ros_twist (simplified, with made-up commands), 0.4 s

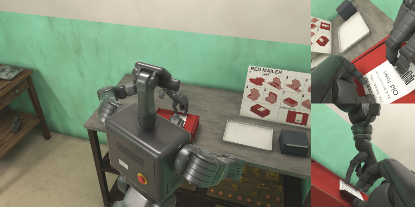R 379 180 937, 72 33 -61, 55 26 79, 18, tips 16 28 124, 24 62 125, 6 61 125, -10 40 66, -22 40 59. L 467 217 928, 0 0 -100, -45 89 0, 11, tips 17 -29 124, 15 -66 125, 7 -44 74, -10 -40 66, -22 -39 59. Base. Camera -533 -558 1944, 58 56 -60, 68 -73 -3

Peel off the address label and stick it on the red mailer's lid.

right_twist: {linear: {x: -0.035, y: -0.042, z: 0.022}, angular: {x: 0.05, y: 0.20, z: 0.44}}
right_gripper: {position: 0.020}
right_thumb: {thumb_x: 0.002, thumb_y: 0.002, thumb_z: -0.001}
right_index: {index_x: 0.000, index_y: 0.000, index_z: 0.000}
right_middle: {middle_x: 0.000, middle_y: 0.000, middle_z: 0.000}
right_ring: {ring_x: 0.000, ring_y: -0.001, ring_z: 0.003}
right_little: {little_x: 0.000, little_y: 0.000, little_z: 0.000}
left_twist: {linear: {x: -0.063, y: -0.029, z: 0.001}, angular: {x: 0.00, y: 0.00, z: 0.00}}
left_gripper: {position: 0.012}
left_thumb: {thumb_x: 0.000, thumb_y: 0.000, thumb_z: 0.000}
left_index: {index_x: 0.002, index_y: 0.002, index_z: 0.002}
left_middle: {middle_x: 0.000, middle_y: 0.000, middle_z: 0.000}
left_ring: {ring_x: 0.000, ring_y: 0.000, ring_z: 0.000}
left_little: {little_x: 0.000, little_y: 0.000, little_z: 0.000}
cmd_vel: {linear: {x: 0.000, y: 0.000}, angular: {z: 0.000}}
